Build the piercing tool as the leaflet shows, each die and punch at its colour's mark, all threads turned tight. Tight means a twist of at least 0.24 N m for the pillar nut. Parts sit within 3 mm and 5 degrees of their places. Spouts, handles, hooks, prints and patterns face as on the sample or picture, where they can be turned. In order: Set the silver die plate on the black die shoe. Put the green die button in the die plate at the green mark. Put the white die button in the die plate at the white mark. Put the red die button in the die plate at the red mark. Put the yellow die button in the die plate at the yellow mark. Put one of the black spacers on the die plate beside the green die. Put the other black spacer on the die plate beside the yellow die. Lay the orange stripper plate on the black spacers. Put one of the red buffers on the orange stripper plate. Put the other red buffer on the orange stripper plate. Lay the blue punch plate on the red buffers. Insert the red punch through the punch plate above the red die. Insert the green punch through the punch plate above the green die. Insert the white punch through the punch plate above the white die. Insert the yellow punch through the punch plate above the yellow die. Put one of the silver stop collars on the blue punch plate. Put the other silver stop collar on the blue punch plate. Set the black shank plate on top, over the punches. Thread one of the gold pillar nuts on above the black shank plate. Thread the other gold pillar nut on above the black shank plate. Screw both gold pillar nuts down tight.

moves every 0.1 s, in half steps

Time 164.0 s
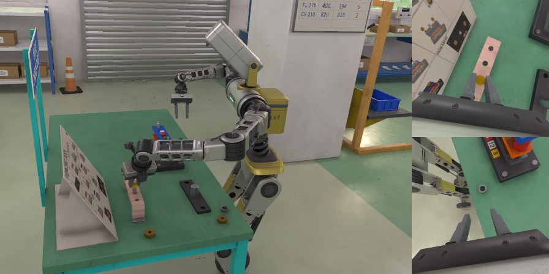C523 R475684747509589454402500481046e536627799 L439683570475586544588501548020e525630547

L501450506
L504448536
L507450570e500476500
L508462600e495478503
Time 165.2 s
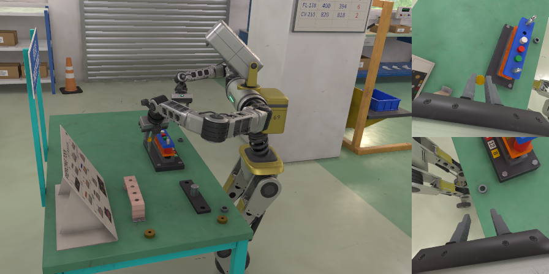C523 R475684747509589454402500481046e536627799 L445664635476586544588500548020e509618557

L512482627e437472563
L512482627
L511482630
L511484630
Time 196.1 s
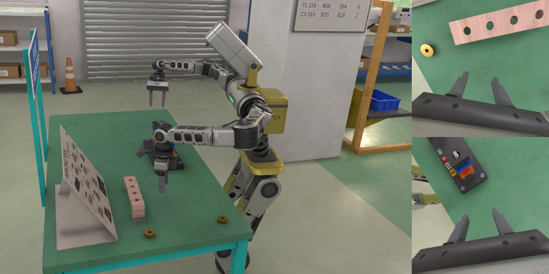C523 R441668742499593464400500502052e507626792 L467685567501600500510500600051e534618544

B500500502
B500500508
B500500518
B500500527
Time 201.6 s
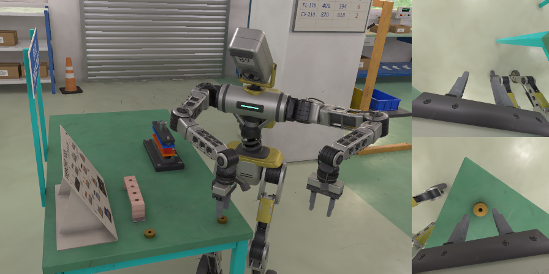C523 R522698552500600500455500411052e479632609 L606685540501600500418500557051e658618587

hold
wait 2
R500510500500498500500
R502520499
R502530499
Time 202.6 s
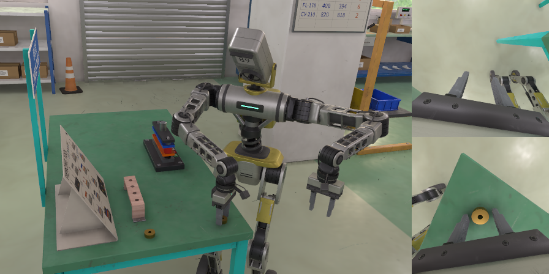C523 R522706551500600500456500410052e481637609 L606685540501600500418500557051e659618587

hold
hold
R500500500500500500460
R500500500500500500460
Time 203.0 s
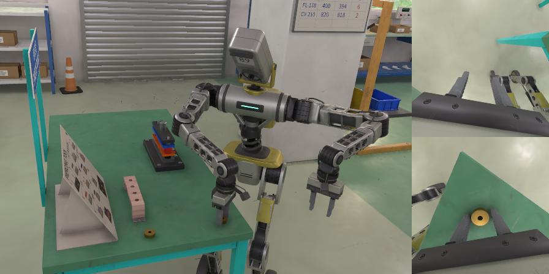C523 R522707551500600500456500410035e482637609 L606685540501600500418500557051e659618587

R500500500500500500465
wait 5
R500486500500498500500
R498468501
R492440506500490500500
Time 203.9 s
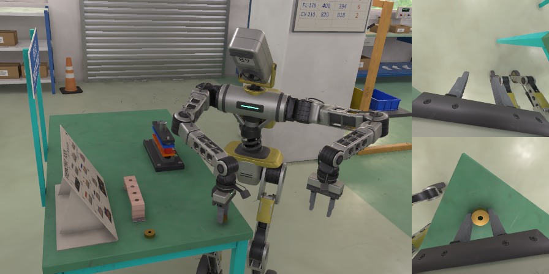C523 R522705551500600500457500410035e481636609 L606685540501600500418500557051e659618587

R485418514500482500500
R476402520500474500500
R471396523500470500500
R473400522500470500500
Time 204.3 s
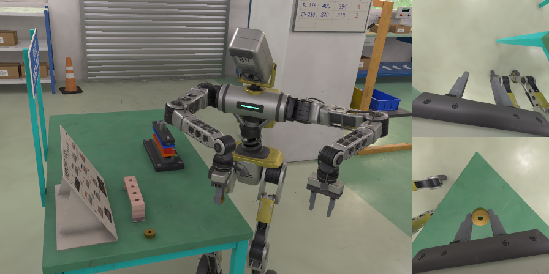C523 R518684555500600499473499404035e472625611 L606685540501600500418500557051e659618587

R475412521503472501500
R481436516503478501500
R489460510500486500500
R495482504
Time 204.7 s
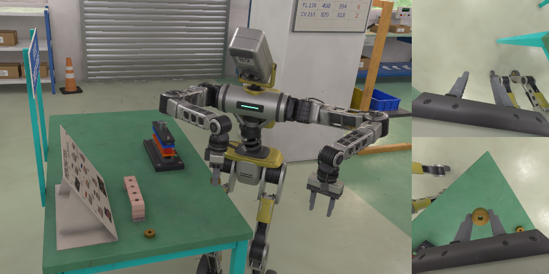C523 R514670559499600500490500401035e468618614 L606685540501600500418500557051e659618587

hold
hold
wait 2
B500500498
B500500491
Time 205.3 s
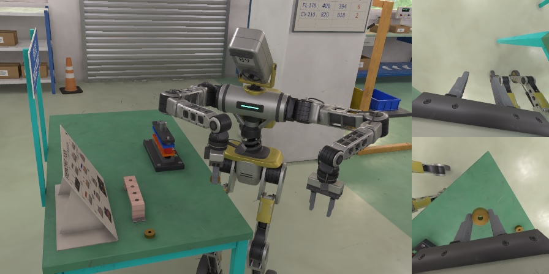C523 R513669559499600500490500400035e468618615 L606685540501600500418500557051e658618587

B500500482
B500500473
R498498501 L497500499 B500500464
B500500455
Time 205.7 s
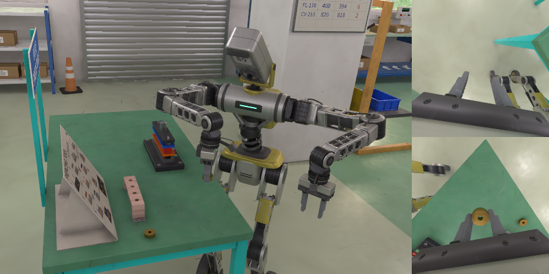C523 R505669563499600500482500402035e464618622 L595685537501600500422500563051e652618580

R498500501 B500500447
R498500501 B500500440
L498500501 B500500434
B500500429
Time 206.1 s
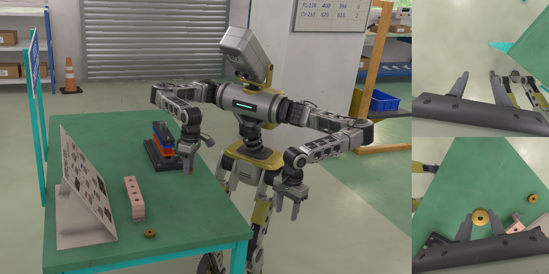C523 R486669574499600500465500406035e456618640 L571685533501600500435500576051e634618565

B500500425
B500500421
B500500419
B500500419
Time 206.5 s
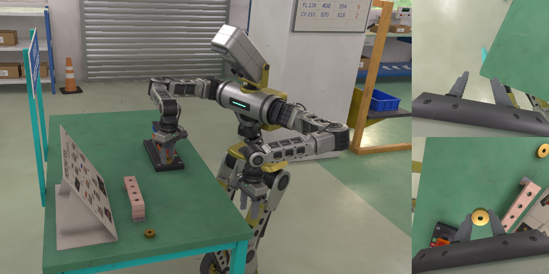C523 R466669594499600500444500417035e451618664 L538685534501600500454500589051e607618551

B501500419
B501500420
B500500422
B500500426
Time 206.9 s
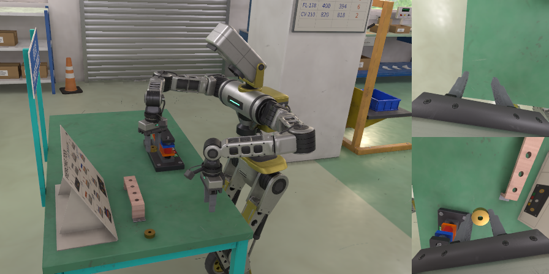C523 R451669615499600500428500430035e453618690 L509685541501600500474500597051e576618543

R501498502 B500500430
B500500436
B500500442
B500500450
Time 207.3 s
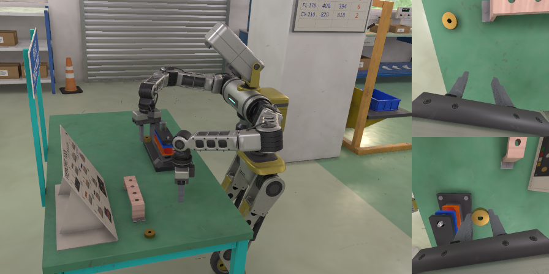C523 R441669641499600500414500448035e458618711 L481685556501600500496500600051e551618542

B500500458
R501500497 B500500466
L502500499 B500500475
B500500484
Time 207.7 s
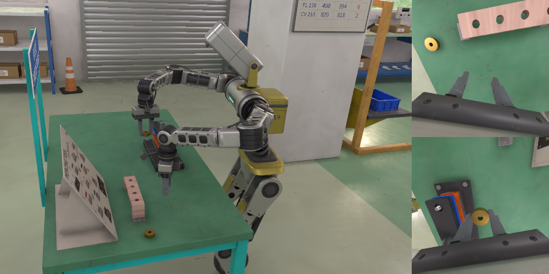C523 R439669654499600500409500458035e463618721 L469685565501600499507501600051e537618543

R501498497 L503500496
hold
hold
hold
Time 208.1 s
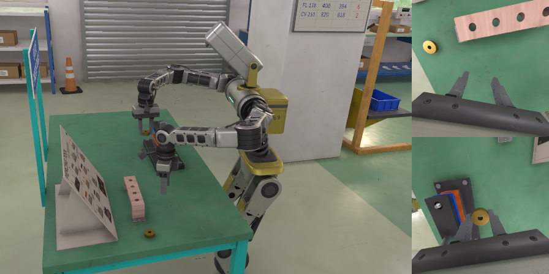C523 R439669654499600501409500459035e464618722 L469685565501600500508500600051e536618543

hold
hold
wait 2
R503496510500492500500 L498504486500496500500
R505490524500480500500 L493510468500490500500
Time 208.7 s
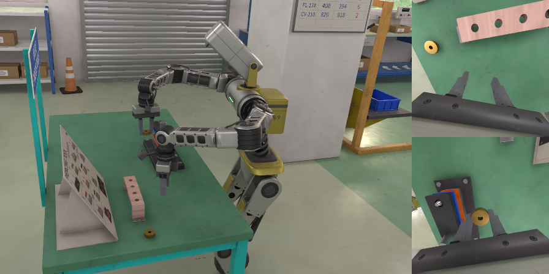C523 R439669656499600501411500455035e464617723 L468686563501600500506500600051e536618543

R509482547500462500500 L487516440500482500500
R513476565500446500500 L480522416500476500500
R514472575501436497500 L475528401501470502500
R516470579501434497500 L474532395500468500500
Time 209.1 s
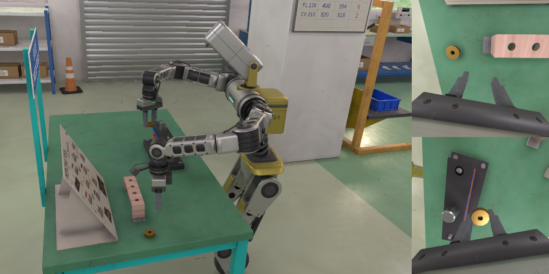C523 R442664670500600500436500423035e465616736 L464691545501600501486500599051e535621543

R516474579502432499500 L475534397498470501500
R516480581500432500500 L477534407498474501500
R516498581500432500500 L485528432498480501500
R516520581502432499500 L490518460498488501500
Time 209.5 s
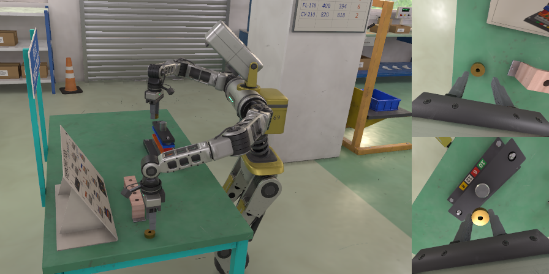C523 R445661687499600500481500402035e469617753 L460697527501600500469500595051e528624546

R515530577502434499500 L494508483498494501500
R514530571500440500500
R510524553500456500500 L499500498
R507516532502472499500
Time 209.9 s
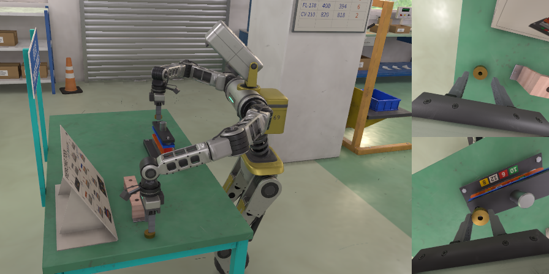C523 R448667701499600499520500402035e476622766 L459698526500600500468501595051e526625546

R502508514502486499500
hold
hold
hold
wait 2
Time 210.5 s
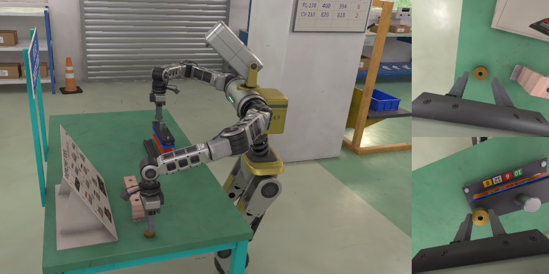C523 R448668702499600500523500403035e477622767 L459698526500600499468501595051e526625546

R499506498
R499514498 L500502500
R501518497 L500510500
R502516499 L501520502503500501500
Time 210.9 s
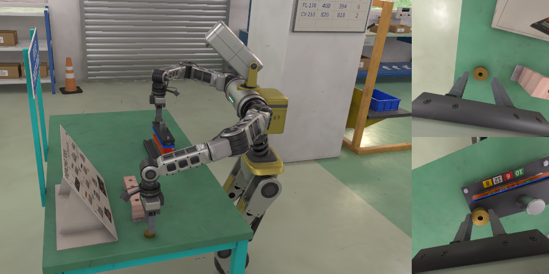C523 R448671701499600500523500403035e477623767 L459699526500600500468500595051e526625546

R500510500 L501530502e493506503
Re500498500 L502534499
L499530498
L500524500
